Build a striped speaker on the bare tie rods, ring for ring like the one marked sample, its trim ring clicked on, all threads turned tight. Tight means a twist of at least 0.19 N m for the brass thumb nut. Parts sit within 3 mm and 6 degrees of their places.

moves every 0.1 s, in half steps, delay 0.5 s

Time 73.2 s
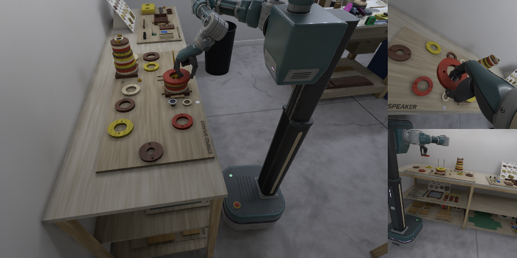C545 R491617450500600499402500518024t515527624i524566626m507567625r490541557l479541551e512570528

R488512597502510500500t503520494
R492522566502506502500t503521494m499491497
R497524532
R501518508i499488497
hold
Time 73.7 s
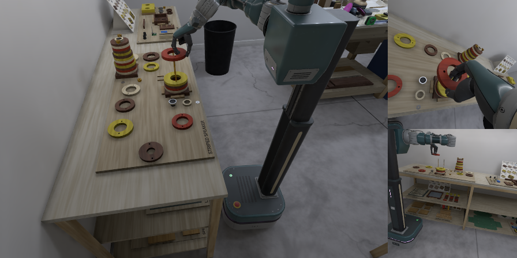C545 R487612485500600500405500531024t515527624i524566625m507567625r490543556l478542551e543569553

R503502496
Rt502519494i499489496
Rt502518495i499489497m500491497
Rt502517495i499490497m500492497
Rt502518495
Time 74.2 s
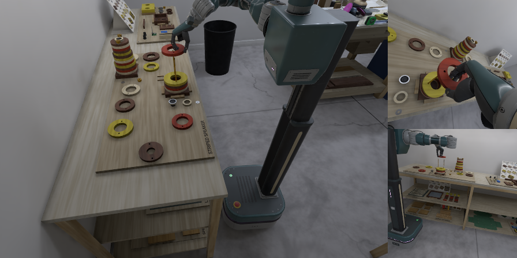C545 R484616501500600500407500536024t516528624i523567626m506567625r490543556l478542551e557573558

R503502496500502500500m499491497
R503512496500502502500
R504518499
R504516499
R502508498
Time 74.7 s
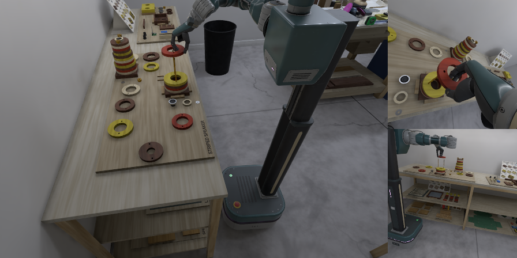C545 R485617501500600500407499536024t516528624i524566626m507567625r490543556l478542551e557573558

hold
R503500496
hold
hold
R502504498502502500500
